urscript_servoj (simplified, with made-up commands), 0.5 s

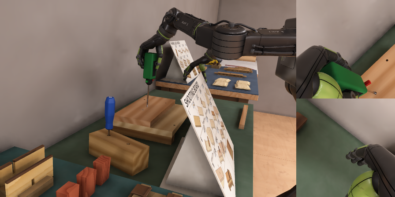R joints 79 86 -91 120 50 -57 60, 438 -397 142, 0 -1 -100, 98 -21 0, 96, tips 15 -12 123, 21 106 124, 4 106 125, -12 107 121, -29 104 102. L joints 85 14 -73 71 59 -72 35, 626 3 250, 0 1 -100, -93 36 0, 35, tips 17 -20 124, 23 -70 125, 5 -71 125, -12 -70 121, -28 -67 109. Torso joints 445. Base. Camera 435 1087 408, 17 -95 -26, -98 -19 7
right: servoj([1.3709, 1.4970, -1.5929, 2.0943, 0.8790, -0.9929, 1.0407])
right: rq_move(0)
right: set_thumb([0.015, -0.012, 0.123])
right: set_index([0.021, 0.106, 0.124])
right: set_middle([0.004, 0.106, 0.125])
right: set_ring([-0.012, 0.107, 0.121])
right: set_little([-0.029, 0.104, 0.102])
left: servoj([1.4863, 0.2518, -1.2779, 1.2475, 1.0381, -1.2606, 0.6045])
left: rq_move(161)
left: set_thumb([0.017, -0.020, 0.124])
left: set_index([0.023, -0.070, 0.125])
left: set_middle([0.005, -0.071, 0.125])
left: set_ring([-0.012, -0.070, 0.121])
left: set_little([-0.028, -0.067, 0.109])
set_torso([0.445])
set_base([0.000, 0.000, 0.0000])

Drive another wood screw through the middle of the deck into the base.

right: servoj([1.3698, 1.4963, -1.5936, 2.0934, 0.8774, -0.9918, 1.0419])
right: set_little([-0.028, 0.104, 0.103])
left: servoj([1.4884, 0.2484, -1.2758, 1.2411, 1.0405, -1.2646, 0.5999])
left: rq_move(200)
left: set_thumb([0.020, -0.069, 0.102])
left: set_index([0.020, -0.042, 0.115])
left: set_middle([0.005, -0.055, 0.120])
left: set_ring([-0.011, -0.062, 0.119])
left: set_little([-0.027, -0.067, 0.109])
set_base([0.000, 0.000, 0.0004])
